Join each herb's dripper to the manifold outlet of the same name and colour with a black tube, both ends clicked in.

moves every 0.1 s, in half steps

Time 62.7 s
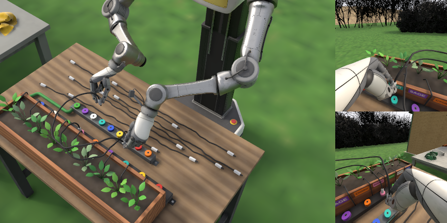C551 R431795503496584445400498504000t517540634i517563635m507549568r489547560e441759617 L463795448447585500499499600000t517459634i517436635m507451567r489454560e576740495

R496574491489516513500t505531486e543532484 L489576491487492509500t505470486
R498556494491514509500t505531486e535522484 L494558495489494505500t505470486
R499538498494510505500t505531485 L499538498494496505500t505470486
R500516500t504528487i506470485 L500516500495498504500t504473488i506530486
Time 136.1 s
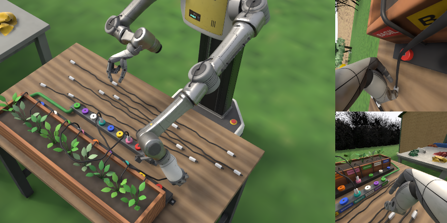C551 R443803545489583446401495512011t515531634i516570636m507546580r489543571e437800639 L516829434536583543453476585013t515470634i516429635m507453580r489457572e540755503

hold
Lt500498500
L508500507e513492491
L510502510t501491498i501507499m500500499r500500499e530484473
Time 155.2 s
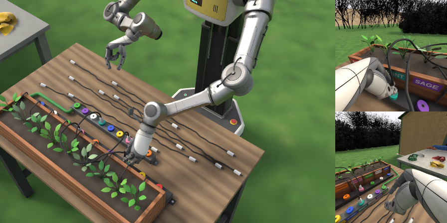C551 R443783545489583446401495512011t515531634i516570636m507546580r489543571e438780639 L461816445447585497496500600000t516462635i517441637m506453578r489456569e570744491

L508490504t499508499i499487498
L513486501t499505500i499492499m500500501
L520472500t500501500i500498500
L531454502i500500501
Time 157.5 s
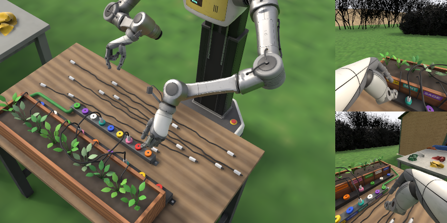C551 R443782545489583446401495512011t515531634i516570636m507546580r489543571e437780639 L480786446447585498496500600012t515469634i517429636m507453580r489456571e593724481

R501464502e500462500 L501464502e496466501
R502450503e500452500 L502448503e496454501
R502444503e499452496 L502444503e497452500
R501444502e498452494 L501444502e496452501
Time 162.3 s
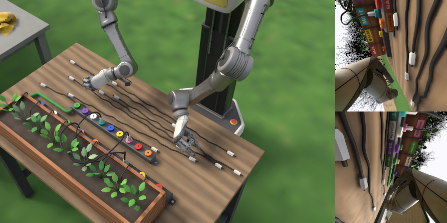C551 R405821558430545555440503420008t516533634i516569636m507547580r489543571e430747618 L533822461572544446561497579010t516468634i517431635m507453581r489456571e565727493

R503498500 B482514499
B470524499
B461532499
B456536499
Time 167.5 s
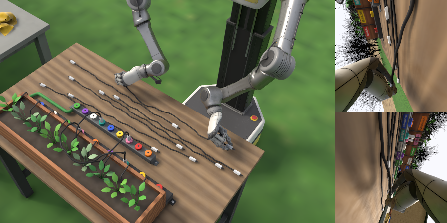C551 R443825570435545561433503426001t517539634i518564635m507547569r489545561e468751627 L569825469572545447561497579001t517461634i517436635m507452572r489455562e606734502

Rt498511496i502489496 Lt501489496i502512496m500500497
Rt498511496m500501499r500502499 L501498502t501489496m500500497r500499498
Rt498512496 Lt501489497m500499498r500498499
R503496500t498514495i502487495 L501496502t501486496i502514496
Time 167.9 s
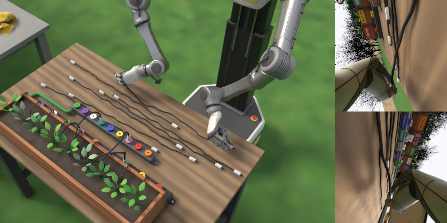C551 R443824570435544562432504426001t517538634i518564635m507548568r489547560e468750627 L569824469572545447561497580002t517462634i517436635m507452568r489454560e606734502

R503486500495502496500t498517494i502484494 L501486502504498505500t502483494i503517494
R503472498491506491500t497518494i502483494 L498474501507494510500t501482494i503518493
R505450496485510486500t497518494 L497454502510490517500t501482494i503519493e520458476
R509432491480512480500t497520492i503481492 L495436504513486525500t501482494e529446469
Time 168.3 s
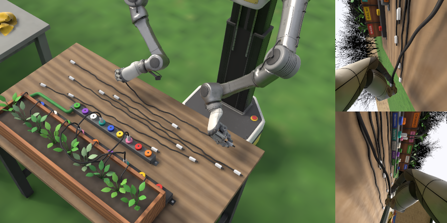C551 R443817569442554561429503429001t517539634i518563635m507548568r489547560e465748629 L569818470570554453557497582001t517461634i517436635m507451568r489453560e609729499

R512422489476514478500t497520492e466460522 L494426505517484530500t502480493i504520492e541440468
R517418485475514476500t497524490i503477490e470462520 L490424507520484530500t502476490i504524489e543442471
R520420483475514476500t498528488i504474488e476468515 L486422508520484530500t503472488i505528487
R523420481474516474500t499531486i502471486 L483424510520482530500t504469485i501531484
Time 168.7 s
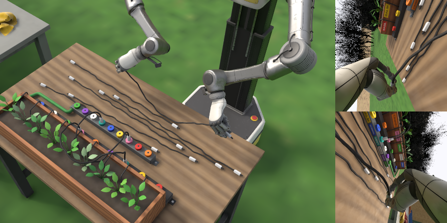C551 R448802566459573554423504436000t517539634i520563635m507548568r489547560e458740635 L565803472560574469548497588000t517460634i523437635m507451568r489453560e619716492

R523420481476516473500t499535483i500469484 L484424512518482529500t505466483i498533481
R523422481477516475500t500538480i505464480 L484426512518482529500t506462480i505537479
R521422482475516476500t500538480i506464479 L485424511520484530500t506462480i508536480
R523424481474516474500t500538480e489482505 L485426511520484530500t505465482i507534482m500500499e540456491
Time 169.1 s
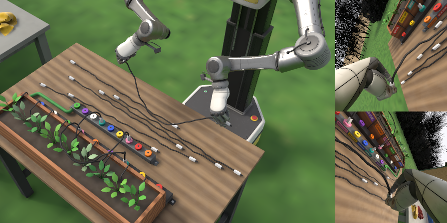C551 R453786561479588542417507444000t517540633i518563635m507548568r489547560e456736638 L561789475545588487538494592000t517460634i517437635m507451568r489453560e628708489

R523424481474514474500t498534483i505467482e490482503 L487426512520482530500t504471487i505528487e537456493
R525426480475514476500t497527488i504473487m500501499e492484499 L484428512520482530500t504475489i505525489e536462496
R528432477477514475500t494519492i502481492m500501498r499501499e489472495 L482430513518484531500t503479491i503521491e536468496
R532436472476516473500t493517493i502483493m500501499e481452491 L481434514518484531500t503480492i503520492r499500499e532472499
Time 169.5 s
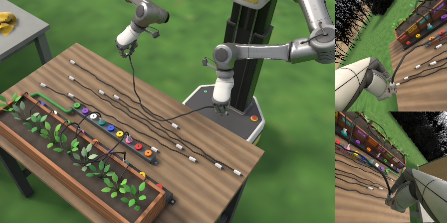C551 R459772555500596526414513451001t517539634i517563635m507549566r489547560e453732639 L557774478525597504528489595000t517461634i517437635m507451567r489453560e637699488

R538442467474516474500t494520492i504481492e483454490 L475438520520482530500t503483494i503517494
R541448465474516474500t494524490i504477490m500500501r500499500e493480488 L469444525520482530500
R543454461474514474500t494523491i504478491e504502485 L463450527520484530500
R545456460474514474500t493518493i499485494 L460454529520484530500
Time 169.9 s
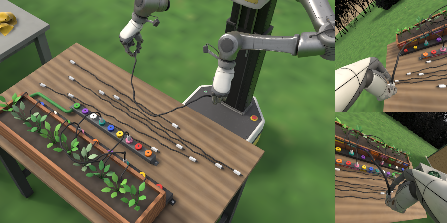C551 R469762546520598507412521457000t517539633i527561635m507549567r488547559e451727637 L549763483502598520520480596001t517461634i517436635m507451567r488453559e642695489

R547458459474514474500t494520493i494487495 L460454529520484530500
R546460461474514474500t494520492 L462454530518484531500
R545460463475514476500t494519493i500482493 L462456530518484531500
R541462465478514476500t495522491i503476489r500500501 L466460528517486527500
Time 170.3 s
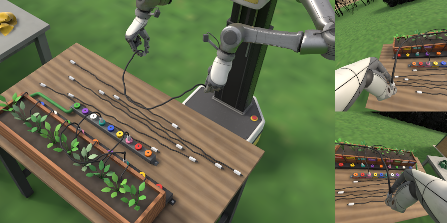C551 R478753537536592487412529462001t517540633i518564635m507549567r488547559e454730633 L539754490478592531514471595001t517461634i517436635m507451567r488453559e644695489

R533472474483510483500t494521492i503477490 L474470522514490522500t503480492i503520492r501500501
R521482482487508489500t494522491i505475489 L482478516509492516500t503482493i503519493
R511490492492504493500t493521491i503477490 Lt503482494i503518493
R504494499t493516494i498485494r500500499 L498496507t503483494
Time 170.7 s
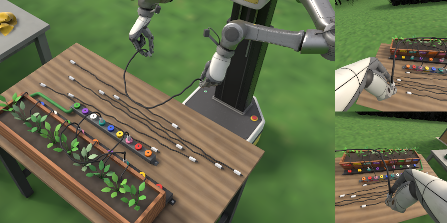C551 R483750533543588478413533464001t517539633i517563635m507549567r488547560e456733631 L536750492468588535512467594001t517461634i517436635m507451567r489453560e645696489

Rt493517494i503483493 L501498504t503483494
Rt493517494
Rt493517494
Rt493518493r500500501
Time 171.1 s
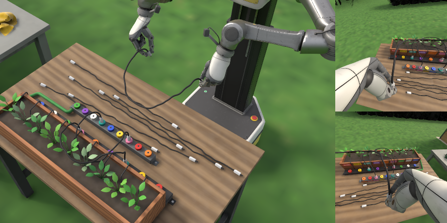C551 R483750533543588478413533464002t517538634i518563635m507549567r488547559e456733631 L536750492468588535512467594001t517461634i517436635m507451567r489453560e645696489

Rt493518493 B506505500
Rt493518493 B517513500
Rt493518493 B529521500
Rt493518493 B537528501
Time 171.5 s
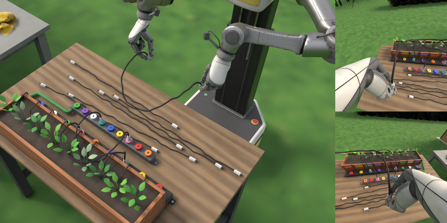C551 R482750524543588478413533463001t517538633i518563635m507549567r488547560e456733623 L535750483468588535512468594001t517461634i517436635m507451567r489453560e644696481

Rt493518493 B542532501
Rt493518493 B543533501
Rt493518493 B540530500
Rt493518493 B532524500
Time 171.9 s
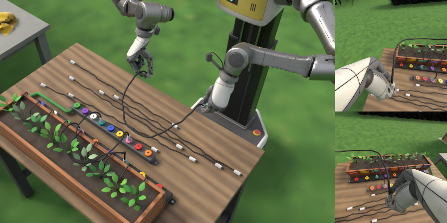C551 R483750500543588479413533464001t517538633i518563635m507549567r488547560e456733601 L536751459468588535512467593001t517461634i517436635m507451567r489453560e645696460

Rt493518493 B522516500
Rt493518493 B510508501
Rt493518493
Rt493518493
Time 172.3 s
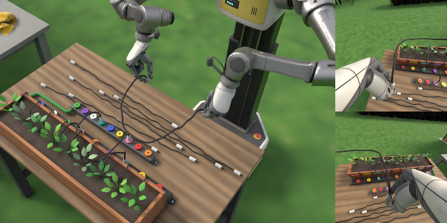C551 R483750496543588478413533463001t517538633i518563635m507549567r488547560e456733594 L536750456468588535512467594001t517461634i517436635m507451567r489453560e645696452

Rt493518493
Rt493518493
Rt493518493
Rt493518493
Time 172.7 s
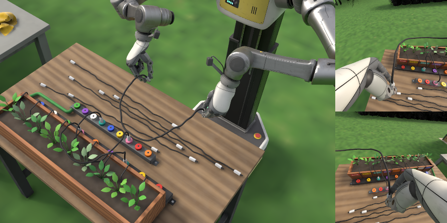C551 R483750495543588478413533463001t517538633i518563635m507549567r488547560e456733594 L536751455468588535512467594001t517461634i517436635m507451567r489453560e645696452

Rt493518493
Rt493518493
Rt493518493
Rt493518493
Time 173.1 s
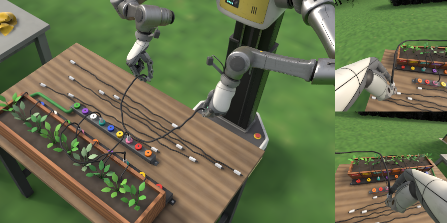C551 R483750496543588478413533463001t517538633i518563635m507549567r488547560e456733594 L536750456468588535512467594001t517461634i517436635m507451567r489453560e645696452

Rt493518493
Rt493518493
Rt493517493
R499502496498502501500t493517493 L492500496498500501500
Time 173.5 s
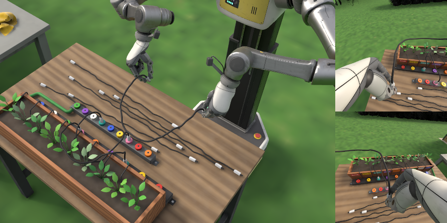C551 R483750496543588478413533463002t517538633i518563635m507549567r488547560e456733594 L536751455468588535512467594001t517461634i517436635m507451567r489453560e645696452

R492508486498506504500t493518493 L480504483497498502500
R485518469496510508500t493518494 L459514463492496503500
R479528454493514510500t493518494 L440522445489494505500
R477538445491518514500t494521492i503480491 L429528436488494507500t503479492i504522491
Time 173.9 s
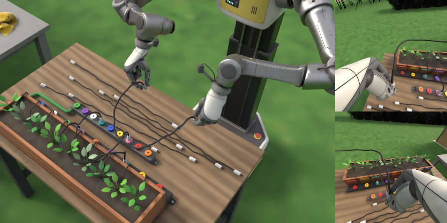C551 R479755488536589472409527470002t517538633i518563635m507549567r488547560e458735590 L526754446465589530510472595001t517461634i517436635m507451567r489453560e638700452

R479544444489520515500t495526489i504476488 L425534431486494508500t504475489i505526488e432534502
R487556452489522515500t495530487i504472486 L429544436484492509500t504471487i506529486e433540507
R493568463489522515500t496534484i505469483 L436556443484490509500t505467484i507533483e434550511
R500578473487522517500t497537481i507466480 L443572452484490509500t505464481i507536480e440560516
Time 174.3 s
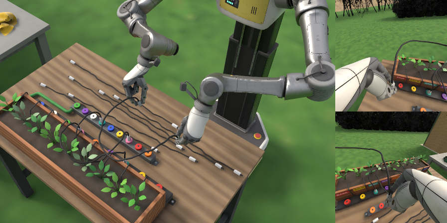C551 R475768477521590462403516482001t517539633i518562634m507549567r488547560e464741584 L511765432459589520506481598000t517460633i517437635m507451567r489453560e625707453

R502584479487522517500t497538480i506465479 L448586459484492509500t506463480i508537479
R503586480489522515500t497538480e542546487 L454596464483492510500t505463481
R503586480489522515500t496538481i506464479e543542484 L458600469484490509500t506463481
R503584483489520515500t496537481e545540484 L465598476484490509500t505463481i508538479
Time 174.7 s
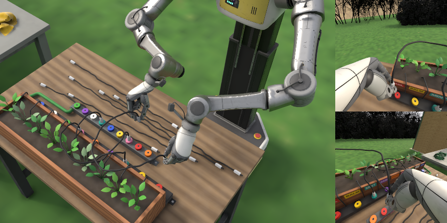C551 R475786472505588453400504497000t517539633i518562634m507549567r488547560e472750582 L501785424454588509501491600000t517460633i517437635m507451567r489453560e614722458

R502582486489520515500t496538480e547538483 L472594478484492509500t505463481
R499580488489518513500t496538480 L481588484486492508500t505463481
R497576490491516511500t496538480 L487578489488494507500t505463480
R498560494493514510500t495538480 L494560495490494507500t505464480
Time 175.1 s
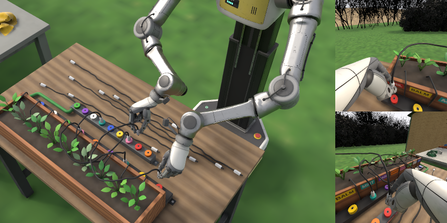C551 R473802469491585449401495509000t517539633i518562634m507549567r488547560e481758579 L497802420450587499497500600000t517459633i517436635m507451567r489453560e606735466

R498540497495510506500t495537481 L498540497492496506500t505464481
R499520498t494536481i505465480 L500520500t505465482i508537480
R501506502498502501500t492529487i504472486r500500499 Lt504472487i506530485r499500499
Rt492521491i502480491m500500499r500501498 Lt502480492i504523490m500499499r499499498
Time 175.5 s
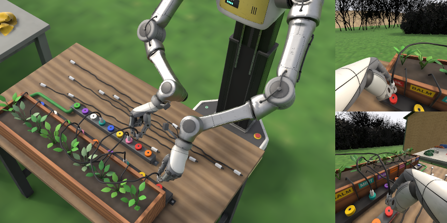C551 R473806469488584447401494513001t517539633i518562634m507549567r488547560e485760578 L496806420448586496496502600000t517460633i517436635m507451567r489453560e604740469

Rt493517494i501484494r500501499 Lt502484494i503519493r500500499
Rt493518494i503484494 Lt502484494
Rt493518494m500500501r500500501 Lt502483494i503518493m500501501r500500501
Rt493518493
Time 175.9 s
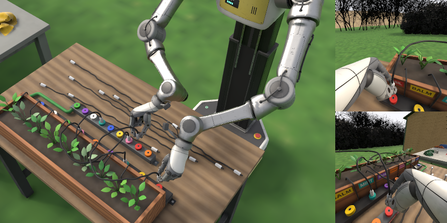C551 R473806469488584447401494513002t517538634i517563635m507549567r488547560e485760578 L496806420448586496496502600001t517461634i517436635m507451567r489453559e604740469

Rt493518493
Rt493518493r500499500
Rt493518493
Rt493518493
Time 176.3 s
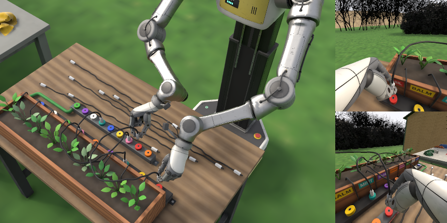C551 R473806469488584447401494513002t517538634i517563635m507549567r488547560e485760578 L496806420448586496496502600001t517461634i517436635m507452567r489453560e604740469

Rt493518493
R500500503t493518493 L501498502
R500518503497500500500t493518493e502500499 L501516502491498509500e493518515
R500540503493500498500t493518493e508508501 L501540502483498517500
R500546503493500498500t493518493e514512502 L502550506485500516500t503479492i504522491
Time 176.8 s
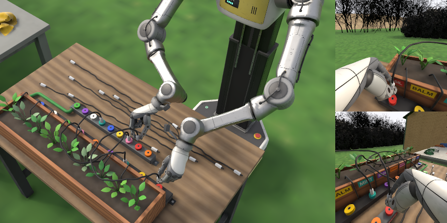C551 R473810469488583446401494513002t517538634i517563635m507549567r488547560e486761578 L496810419444582491494508600001t517461634i517436635m507452567r489453560e605744472

R500538503t493518493e513510498 L502542506t503475489i505526488r500501500
R500526503t493519493i503483493 L502528503t503480493i504520492
R501520502t493518493 L504520502t502483494i503518493
R501514502t494518493 L502514503t502483494
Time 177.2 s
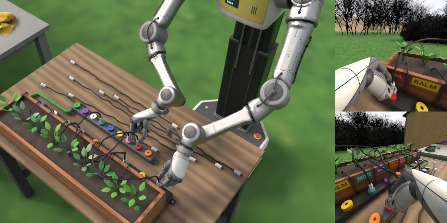C551 R473817469489582444401495513001t517538634i518563635m507549567r488547560e488763579 L496817419441580488495510599000t517461634i518437635m507452567r489454560e603749476

R502510503t494518493 L501510504t502483494
R502510503t493518493 L501510502
R501514502t493518493 L501512502
Rt493518493 L503512500t503481493i504519493
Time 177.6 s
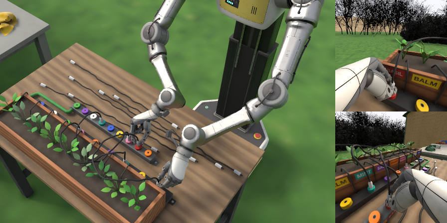C551 R473820469489582444401495513001t517538633i518562634m507549567r488547560e489764578 L496819419441580488495510599000t517461634i517437635m507452567r489454560e602750478

R500508503t494522492i503480492 Lt503477491i504523490
R498506501t495526489i504476489 Lt504473488i505528487
Rt495530487i504472487 Lt504469486i505531484
Rt496533484i506469483 Lt505466483i507534482
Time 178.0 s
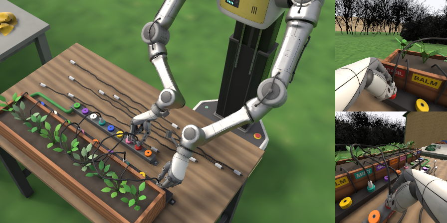C551 R473820469489582444401495513001t517538633i518562634m507549567r488547560e489764578 L496820420441580488495510599000t517460633i517437635m507452567r489454560e602751478

Rt496535483i505467482 Lt505465482i508536480
Rt497537482i505466481 Lt505463481i508538479
Rt497538480i506465479 Lt505464481
Rt497538480i505465479 Lt505464481
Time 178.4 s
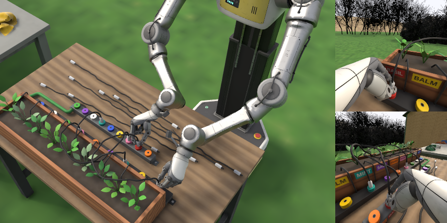C551 R473820469489582444401495513001t517539633i518562634m507549567r488547560e489764578 L496820420441580488495510599000t517459633i517436635m507452567r489454560e602751478

Rt496538480 Lt505464481
Rt496538481i506464479 Lt505464481i508538478
Rt496537481 Lt505464481
Rt495538481 Lt505464481
Rt495536482i505465480 Lt505465482i508537479
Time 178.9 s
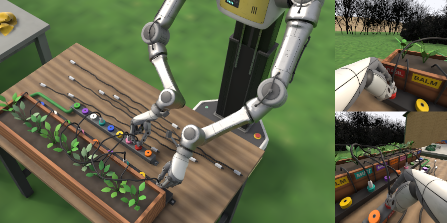C551 R473820469489582444401495513000t517539633i518562634m507549567r488547560e489764578 L496820420441580488495510599000t517459633i517436635m507452567r489454560e602751478

R501508502502500506500t494535483i505466481 L503510500494500499500t504467483i507536481
R501514502503500510500t494534483i505468482 L504516502490500500500t504468484i507535482
R500518503501500512500t493533484i504468483 L506524501489500498500t504468484i507534482
R498524504501500512500t492532484i504469483 L504526499489500498500t504469485
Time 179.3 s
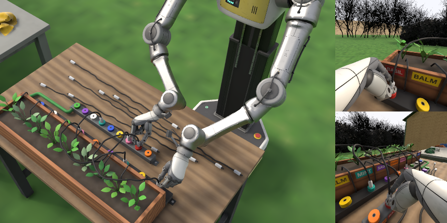C551 R473821469485582444401490512000t517539633i519562634m507549567r488547560e491764577 L496821420440579484495516599000t517459633i517436635m507452567r489454560e600752480

R497528502503500510500t492532485 L506530498492498499500t504469485i507533483
R494530502503502508500t504532486i504470485 L506534495493498498500t503470485
R494528502t504531486i504470485 L506534495496500498500t503470486
R494526505t503531486i504470485 L504520495t503471486
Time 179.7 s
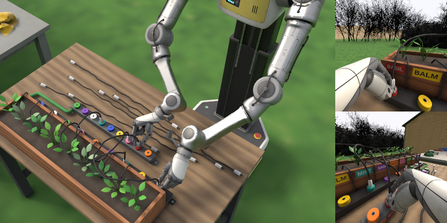C551 R473822469480580444402484513000t517540633i518563635m507549567r488547560e493765576 L496823420440578480495521598000t517458633i517435635m507452567r489454560e599754483

R492518503504500495500t504531486 L502512493504498499500t503471486
R494510502503500488500t503530487e488494504 L501504494512498499500t503471486i507534483
R494508502502502489500t503530487i505470485 L501502494510500497500t503471487
Rt503531486 L500502497t503471487
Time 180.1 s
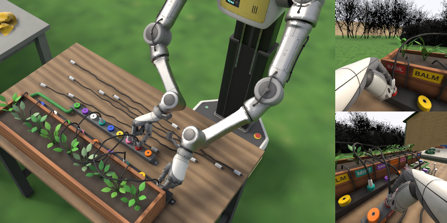C551 R473822469484582444401490512000t517539633i518563635m507549567r488547560e491764577 L496823420440579485495515599000t517459633i517436635m507452567r489454560e600754482

R497508502t504531486 Lt503470486i506533484
Rt503531486i505471485 Lt503470486
Rt503531486 Lt503475489i505527488
Rt503531486 L502500499t501490497i501511497
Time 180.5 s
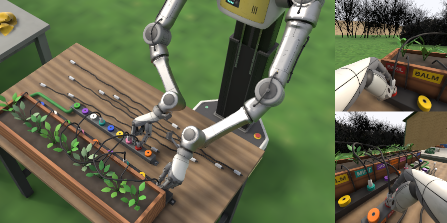C551 R473822469485582445401490513000t517539633i518563635m507549567r488547560e491764577 L496823420441579485495515599000t517459633i517436635m507452567r489454560e600753481

Rt504531486 L501498502t500501500i499500500
Rt504531486 L501498502i500499500
Rt504531486 L500496500
Rt504531486 L499482498508500497500t500501500i500500499
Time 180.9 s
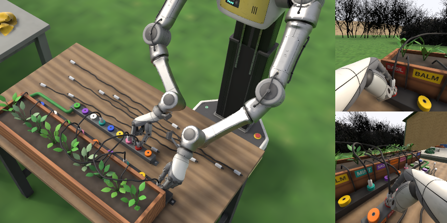C551 R473822469485582445401490513000t517539633i518563635m507549567r488547560e491764577 L496823420441579485495515599003t517461633i517433636m507452567r489454560e600753481

Rt504531486 L496466495517498493500t500502500i500498500
Rt504531486 L495460494520498490500t500503499i500497499
Rt504531486 L496464495519500489500i500498500e492454469
Rt504531486 L497476500514502492500i499500500
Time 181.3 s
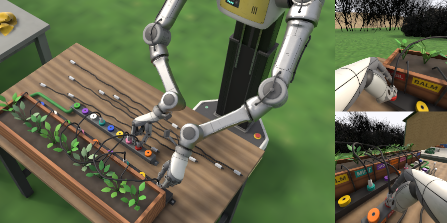C551 R473822469485582445401490513000t517539633i518563635m507549567r488547560e491764577 L496816419446584495495503600007t516464633i517431635m507452567r489454560e601746475

Rt504531486 Lt500502501i500501500m500501505r500502504
Rt504531486 Li500501500m500501504r500501506
Rt504531486 Lt500502501m500501508r500500507
Rt504531486 Lt500501501m500500505r500501506
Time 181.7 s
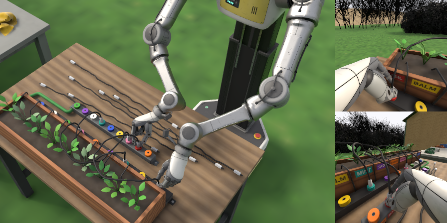C551 R473822469485582445401490513000t517539633i518563635m507549567r488547560e491764577 L496815419447585497495500600008t516466633i517431635m507453572r489455566e601744474

Rt504531486 Lt500501501r501501505
Rt504531486 Lm499500502r501501503
Rt504531486 L498500501m499500502
Rt504531486 Lm500500502r500501501
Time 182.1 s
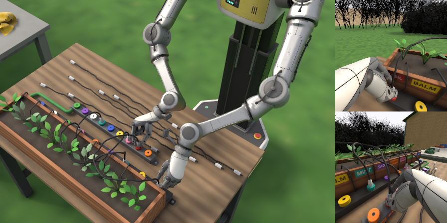C551 R473822469485582445401490513000t517539633i518563635m507549567r488547560e491764577 L496815419447585497495500600009t516467634i517431635m507453577r490456571e601744474

Rt504531486 Lm500500502
Rt504532486 L500500503m500500502
Rt504532486 Lm500500502
Rt504532486 L501500502t500497500i500503500m500500502
Rt504531486i505471486 L506500501t501495500i500505500
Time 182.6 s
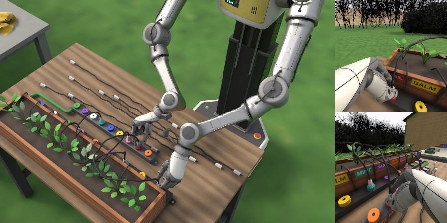C551 R473822469485582445401490513000t517539633i518563635m507549567r488547560e491764577 L496815419447585497495500600006t516466634i517433636m507453580r489457571e601744474

Rt504532485 L508500501t501495500i500505500
Rt504532486 Lt501495500i501505500
Rt504532485 Lt501496500i501505500
Rt504532485 Lt501496500i501505500
